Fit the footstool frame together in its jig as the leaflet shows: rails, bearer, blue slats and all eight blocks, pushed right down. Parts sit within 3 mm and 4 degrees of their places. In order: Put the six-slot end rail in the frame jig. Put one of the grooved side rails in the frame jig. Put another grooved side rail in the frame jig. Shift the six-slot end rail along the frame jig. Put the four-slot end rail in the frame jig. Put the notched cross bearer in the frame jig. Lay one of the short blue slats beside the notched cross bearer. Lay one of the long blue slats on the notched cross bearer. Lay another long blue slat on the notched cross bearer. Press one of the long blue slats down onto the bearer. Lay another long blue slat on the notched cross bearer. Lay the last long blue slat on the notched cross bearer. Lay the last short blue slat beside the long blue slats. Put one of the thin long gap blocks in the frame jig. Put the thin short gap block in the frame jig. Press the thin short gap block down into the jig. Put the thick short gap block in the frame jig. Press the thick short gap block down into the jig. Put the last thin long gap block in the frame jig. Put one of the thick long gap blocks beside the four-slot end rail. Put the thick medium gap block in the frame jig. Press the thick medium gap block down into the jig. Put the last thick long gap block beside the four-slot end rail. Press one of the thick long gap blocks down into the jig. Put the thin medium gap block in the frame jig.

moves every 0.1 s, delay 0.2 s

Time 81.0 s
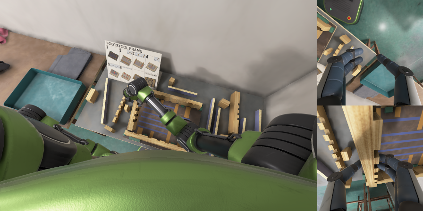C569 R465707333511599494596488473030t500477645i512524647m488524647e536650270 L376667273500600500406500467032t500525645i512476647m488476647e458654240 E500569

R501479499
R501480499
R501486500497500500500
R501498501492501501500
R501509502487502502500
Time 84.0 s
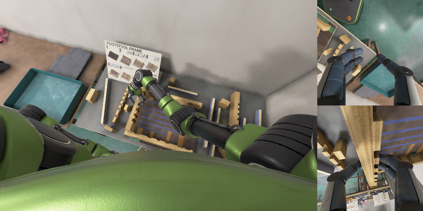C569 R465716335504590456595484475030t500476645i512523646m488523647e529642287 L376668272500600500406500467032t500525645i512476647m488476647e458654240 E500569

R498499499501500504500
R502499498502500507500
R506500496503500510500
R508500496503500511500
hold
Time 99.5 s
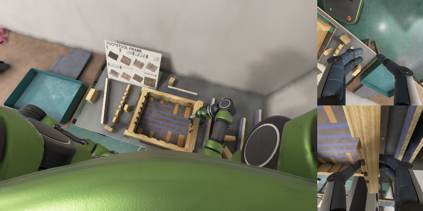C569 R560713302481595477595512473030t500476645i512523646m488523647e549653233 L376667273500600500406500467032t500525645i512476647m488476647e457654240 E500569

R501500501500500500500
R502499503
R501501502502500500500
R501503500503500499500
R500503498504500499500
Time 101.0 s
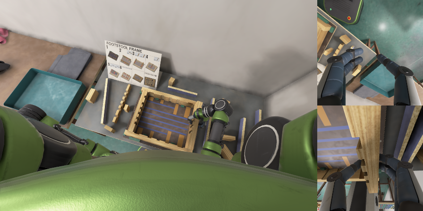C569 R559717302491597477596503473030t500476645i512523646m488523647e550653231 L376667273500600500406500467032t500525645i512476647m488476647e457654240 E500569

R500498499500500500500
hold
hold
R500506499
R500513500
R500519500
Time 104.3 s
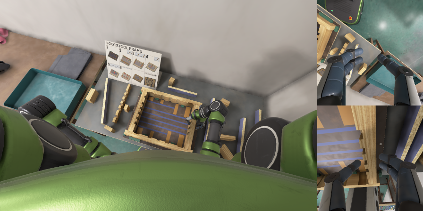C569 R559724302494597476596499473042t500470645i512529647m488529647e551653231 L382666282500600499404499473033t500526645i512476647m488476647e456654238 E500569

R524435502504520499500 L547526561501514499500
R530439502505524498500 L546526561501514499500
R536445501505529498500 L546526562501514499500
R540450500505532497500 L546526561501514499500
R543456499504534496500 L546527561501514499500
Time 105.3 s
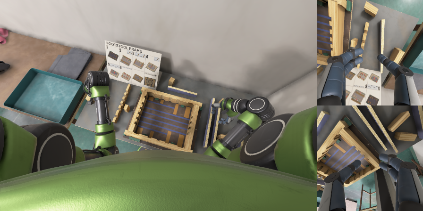C569 R581679304490599492563500423042t500470645i512529647m488529647e544653235 L417686331499600499401500511033t500526645i512476647m488476647e446655248 E500569

R543476500502535493500 L524564531501507499500
R540482500501533493500 L517565522501505499500
R531492500500525494500 L509556512
R521501499500517496500 L505543505501502500500
R511504499500509497500 L501525501
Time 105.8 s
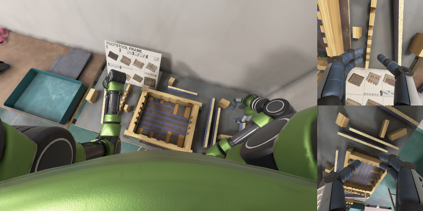C569 R600667304496600500513500401042t500470645i512529647m488529647e547654240 L431710349500600499403500526033t500526645i512476647m488476647e447654259 E500569

L500512499
hold
hold
hold
hold
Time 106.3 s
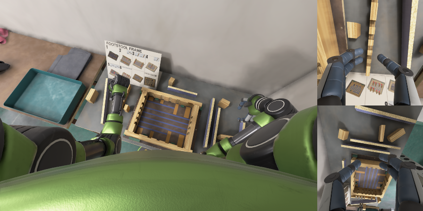C569 R606667305500600500498500400042t500470645i512529647m488529647e547654240 L432721351500600500404500527033t500526645i512476647m488476647e447654261 E500569

hold
hold
L499499499
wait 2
L500503499
L500509499
L500519499
L500527499
L500535499
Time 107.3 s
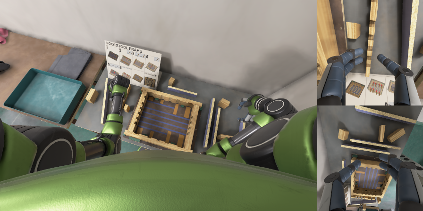C569 R606667305500600500498500400042t500470645i512529647m488529647e547654240 L432722351500600500404500527033t500526645i512476647m488476647e447654261 E500569

L500538499
L500539499
L500537499t500496500i500505500m500505500
L500530499t500495500i500506500m500506500
L500522498t500495500i500506500m500506500
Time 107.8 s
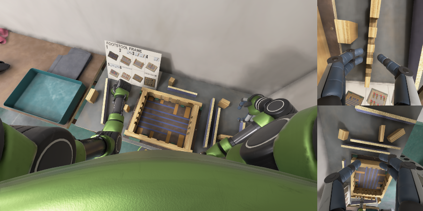C569 R606667305500600500498500400042t500470645i512529647m488529647e547654240 L432735351500600499404500527033t500526645i512476647m488476647e447653264 E500569

L499512499t500495500i500506499m500506499
Lt500495500i500506499m500506499
Lt500495500i500506500m500506500
L500500499t500495500i500505500m500505500
Lt500495498i500503499m500503499
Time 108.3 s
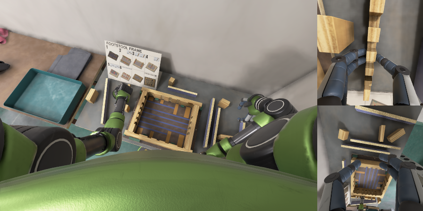C569 R606667305500600500498500400042t500470645i512529647m488529647e547654240 L432744351500600500404500527017t500518646i512484647m488484647e447652267 E500569

Lt500486494i500510495m500510495
Lt500478489i500517492m500516492
Lt500477488i500518491m500518491
Li500519492m500519492
hold
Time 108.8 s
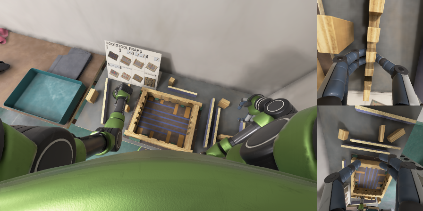C569 R606667305500600500498500400042t500470645i512529647m488529647e547654240 L432744351500600500404500527012t500515645i512486646m488486646e447652267 E500569

hold
L500490499
L500478499
L500458499
L500441499500499500500
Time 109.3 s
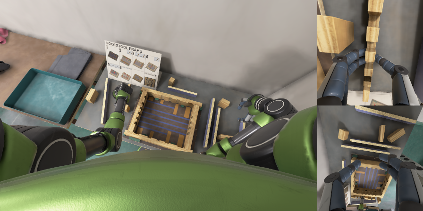C569 R606667305500600500498500400042t500470645i512529647m488529647e547654240 L432744351500600500404500527012t500515644i512486646m488486646e447652267 E500569

L504430497500495499500
L510429494500488499500
L521444488500476498500
L531462483500465497500
L538479481500457495500
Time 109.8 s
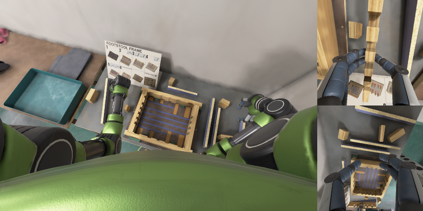C569 R606667305500600500498500400042t500470645i512529647m488529647e547654240 L433720350500600501402500520012t500515644i512486646m488486646e447654261 E500569

L542488482502454494500
L544494492507454492500
L546497502512456491500
L547500510516457489500
L548500512517458487500t500479490i500520491
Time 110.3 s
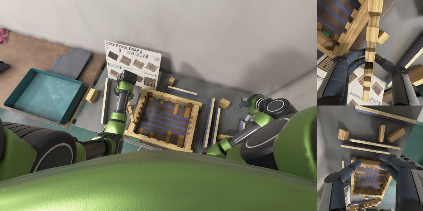C569 R606668305500600500498500400042t500470645i512529647m488529647e547654240 L447712345506600506405507470012t500515644i512486646m488486646e449654261 E500569

L547500508515457485500
L546500502512456483500
L544499494508455483500
L542499486504454483500
L540499477499454485500
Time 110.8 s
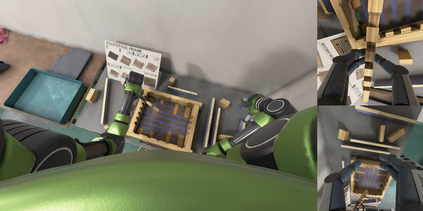C569 R606667305500600500498500400042t500470645i512529647m488529647e547654240 L468712349511593534445534424012t500515644i512486646m488486646e450654260 E500569

L538499469494454487500
L535499461490455490500
L533499455487456493500
L529499447485457498500
L527499444484458501500
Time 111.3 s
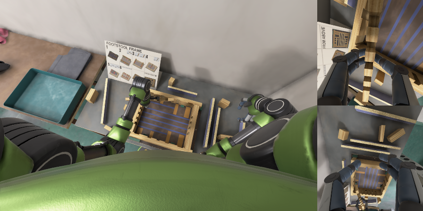C569 R606667305500600500498500400042t500470645i512529647m488529647e547654240 L482712342505592538500538408012t500515644i512486646m488486646e450654255 E500569

L528500447486457503500
L531501455490455504500
L536502464495453503500
L540505471499452503500
L541509475501453502500
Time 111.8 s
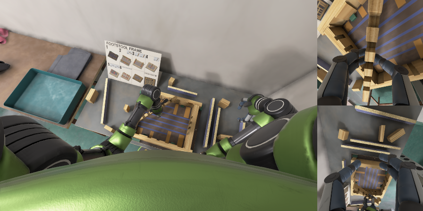C569 R606667305500600500498500400042t500470645i512529647m488529647e547654240 L495712321485597517558523422012t500515644i512486646m488486646e449655251 E500569

L539513478501456502500t500480491m500520491
L530517483501467501500
L519519489501478500500
L509515494
hold
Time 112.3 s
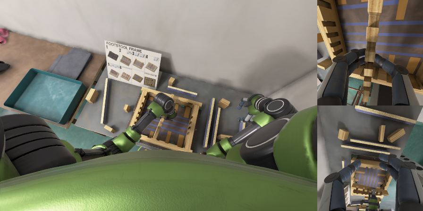C569 R606668305500600500498500400042t500470645i512529647m488529647e547654240 L509716312474596506591526467012t500515644i512486646m488486646e449655250 E500569

hold
hold
L499500499500500500500
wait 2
L500503500501500502500
L500507501502500503500
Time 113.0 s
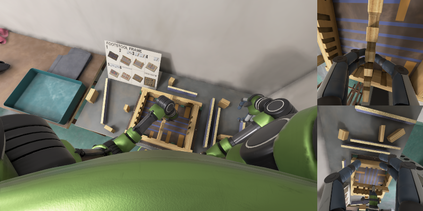C569 R606668305500600500498500400042t500470645i512529647m488529647e547654240 L511720311474597505593526473012t500515644i512486646m488486646e450655250 E500569

L500509501502500503500
L500509500502500502500
L499507500
L499504500
L500501501
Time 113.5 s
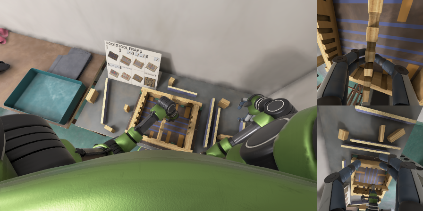C569 R606668305500600500498500400042t500470645i512529647m488529647e547654240 L511722312472596506592529473012t500515644i512486646m488486646e451655251 E500569

L500500502
L500502502502500499500
L500504500503500499500
hold
L501502498
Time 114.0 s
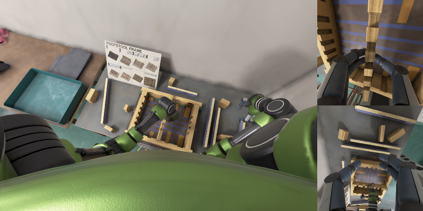C569 R606668305500600500498500400042t500470645i512529647m488529647e547654240 L511724312471596507592530473012t500515644i512486646m488486646e451655252 E500569

L502500497i500521490
L503500496500500499500
L501500497498500493500
L498500498496500487500
L494501500495500482500
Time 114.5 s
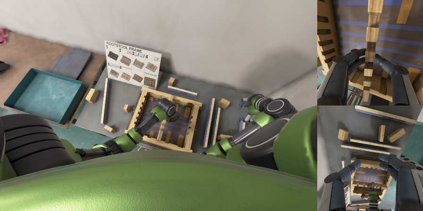C569 R606668305500600500498500400042t500470645i512529647m488529647e547654240 L512725312472596509592530474012t500515644i512486646m488486646e451655251 E500569

L493502500495500481500
L494501500496500485500
hold
hold
hold
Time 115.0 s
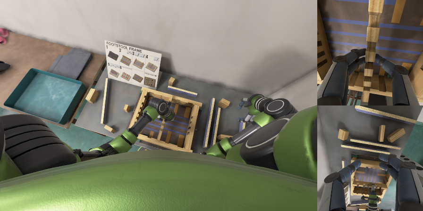C569 R606667305500600500498500400042t500470645i512529647m488529647e547654240 L511726312492600504596509473012t500515644i512486646m488486646e447655247 E500569

hold
L499507500500500499500
L499514500500500498500
L499520500
L499521500
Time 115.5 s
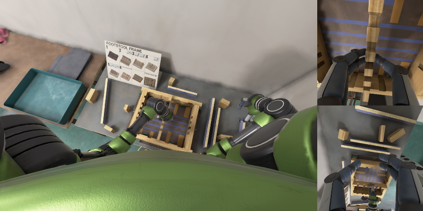C569 R606668305500600500498500400042t500470645i512529647m488529647e547654240 L510727312495600503596505473012t500515644i512486646m488486646e446655246 E500569

L499522499
L499523499
L499523499
L500522499
L499518499
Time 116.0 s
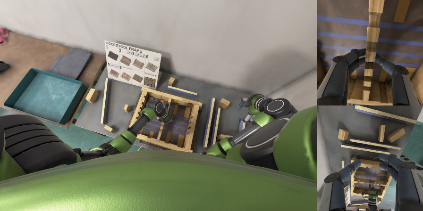C569 R606668305500600500498500400042t500470645i512529647m488529647e547654240 L510736312496600502596504473012t500515645i512486646m488486646e447655248 E500569

L499512499
L499506499t500481491
L500503499500500500500t500485494i500516493m500515493
Lt500495498i500506498m500505498
Lt500501500i500499500m500499500
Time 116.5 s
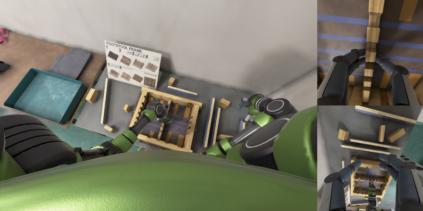C569 R606668305500600500498500400042t500470645i512529647m488529647e547654240 L510741312496600502596504473012t500515645i512486646m488486646e448655250 E500569

L499501499t500502500i500498500m500498500
Lt500503500i500497500m500497500
hold
Lt500502500i500498500m500498500
Li500498500m500498500
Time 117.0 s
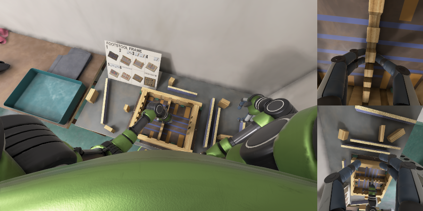C569 R606668305500600500498500400042t500470645i512529647m488529647e547654240 L510742312496600502596504473018t500518645i512483646m488483646e449655250 E500569

Li500498500m500498500
Lt500501500
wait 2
R502495499500496500500t500501500i500499500m500498500 L500495499
R505491499500491500500t500506499i500495499m500494499 L500489499t500501501
R512490500501480500500t500504500i500495500m500495500 L500480499
R519493501501470500500t500504501 L500472499
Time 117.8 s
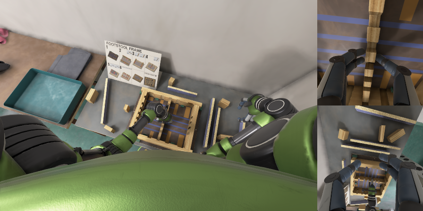C569 R606667305500600500500500400041t500470645i512528647m488528647e547654241 L510741312496600502596504473023t500520645i512480646m488480646e449655250 E500569

R530496509504463497500t500506499i500495499m500495499 L500462499
R540498519508461494500t500501500i500499500m500499500 L500454499
R548499529512463490500 L499449500
R552500535514466487500t500498501 L498446500500499500500
R555502538513468484500 L495445502500498500500
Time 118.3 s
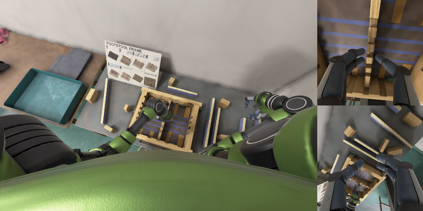C569 R617665309503600505541504409029t500477645i512523646m488522646e558655249 L510728312497600503596504473024t500521646i512480646m488480646e446655247 E500569

R556503538512469481500 L491446503500496500500
R556506536509470478500 L484448506500493500500
R556507532506470475500 L479451508499490500500
R555509527502470472500 L473454511499488500500
R554510521498470469500 L468458513499485500500
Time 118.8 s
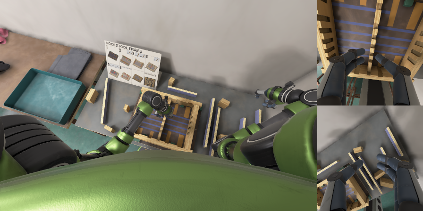C569 R639667325519595526577502436031t500475646i512523646m488523647e574653259 L507707314497600503597504478024t500521646i512480646m488480646e444655244 E500569

R550510514494469468500 L463463514500483500500
R547510508490469468500 L459468514500481500500
R542509503487468469500 L457473514500480500500
R539508499484468470500 L455477513500479500500
R534508495481467472500 L453480512500478501500
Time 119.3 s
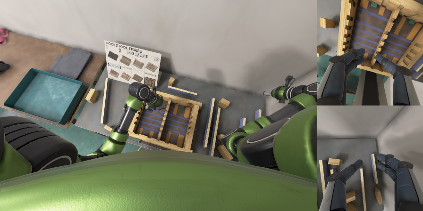C569 R661671333543583535590465474031t500475646i512523646m488523647e584649265 L494691319497600501600503499024t500521646i512480646m488480646e444655242 E500569

R530507492479466475500 L452482510500478501500
R525507489476465478500 L451484508500477500500
R521507487474465481500 L451485506500477500500
R516507485473464484500 L450486505500477500500
R512508483472464488500 L450486503500477501500
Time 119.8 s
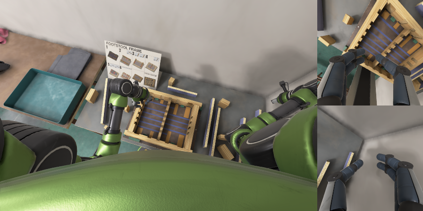C569 R674674331554575538571435527031t500475646i512523646m488523647e588647269 L475684323498600500596502529024t500521646i512480646m488480646e444654238 E500569

R507509481470464492500 L450486501500477501500
R504509480469464495500 L450486499501477500500
R499510479469464499500 L451486497501477500500
R494510478469464503500 L451486495501477500500
R489511477470465507500 L451486493500477500500
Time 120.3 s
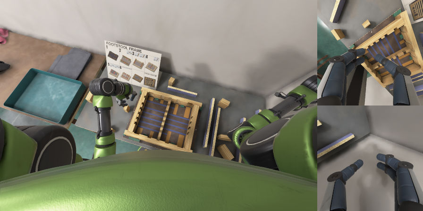C569 R679678325549581534539445574031t500475646i512523646m488523647e590646271 L458679324498600499583502555024t500521646i512480646m488480646e447654235 E500569

R484511476471465511500 L450486490500477500500
R479512475473465515500 L451486488500477501500
R475512474475465518500 L451486486500477501500
R475513475479464519500 L452486485500477501500
R478514477483463519500 L452487483500477500500
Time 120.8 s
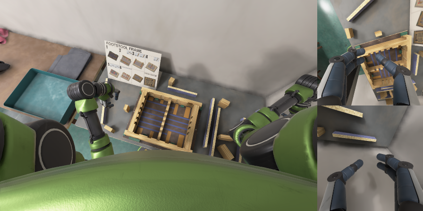C569 R674684315524596515493486599031t500475646i512523646m488523647e591645273 L437673321499600499559501581024t500521646i512480646m488480646e450654233 E500569

R491515483488460514500 L452487481500478500500
R506518490492457508500 L452488480500478500500
R517522495496454503500 L453488478500478501500
R523528498499454501500 L454490477500478501500
R524537499500454500500 L454492475500478501500
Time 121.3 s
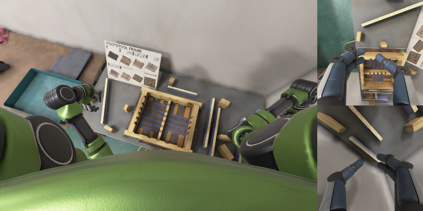C569 R669690308500600501443499582031t500475646i512523646m488523647e590646272 L418667314500600500531500595024t500521646i512480646m488480646e454654235 E500569

R524547500501457499500 L455494474500479500500
R520557500501464499500 L460498475500482500500
R515563500501473498500 L466502478500485500500
R509555500501483499500 L476506485500489501500
R504542500 L485507490500493501500
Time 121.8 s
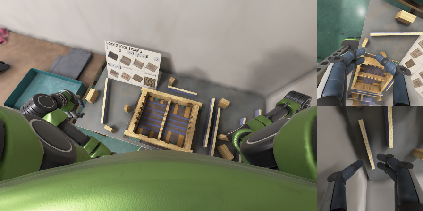C569 R678707308498600499407499537031t500475646i512523646m488523647e589646269 L401665305501600500503500600024t500521646i512480646m488480646e455654238 E500569

R501524500502496499500 L493506495
R499512499
L498502498
hold
hold
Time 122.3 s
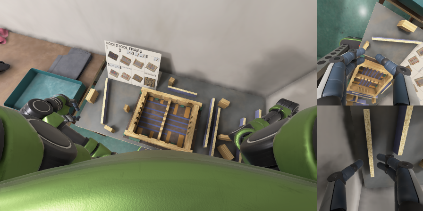C569 R680721308499600500404499526031t500475646i512523646m488523647e591646269 L396667302500600500495500600024t500521646i512480646m488480646e457654239 E500569

hold
hold
R499504500
R499510500
R499520499
R499529499500501500500
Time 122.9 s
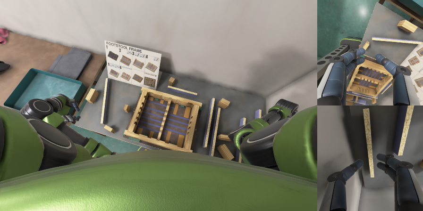C569 R680722308500600500404500526031t500475646i512523646m488523647e591646269 L396667302500600500495500600024t500521646i512480646m488480646e457654239 E500569

R500536499
R500537499t500504500i500496500m500496500
R499532499t500505500m500495500
R499523499500500499500t500505500i500496500m500495500
R499513499t500505500i500496500m500495500
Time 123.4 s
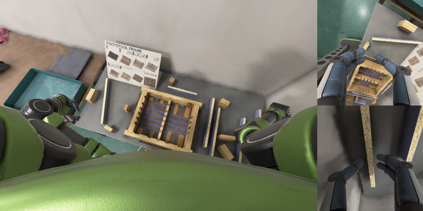C569 R680735308499600500404499527028t500477646i512522646m488521647e596643272 L396667302500600500495500600024t500521646i512480646m488480646e457654239 E500569

Rt500505500i500496500m500495500
Rt500505500i500496500m500495500
Rt500505500i500496500m500495500
Rt500501500i500496500m500499500
Ri500498500
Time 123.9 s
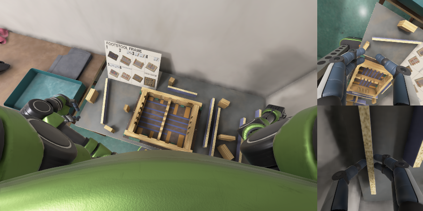C569 R680739308500600500404500527014t500484646i512516646m488515647e599641274 L396667302500600500495500600024t500521646i512480646m488480646e457654239 E500569

Rt500510496i500494498m500492497
Rt500519491i500488495m500485494
Rt500525487i500482492m500479491
Rt500523488
Ri500482492
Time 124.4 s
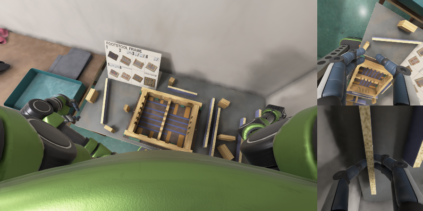C569 R680740308500600500404500527011t500487645i512514646m488514647e599641274 L396667302500600500495500600024t500521646i512480646m488480646e457654239 E500569

hold
hold
hold
hold
R498497499
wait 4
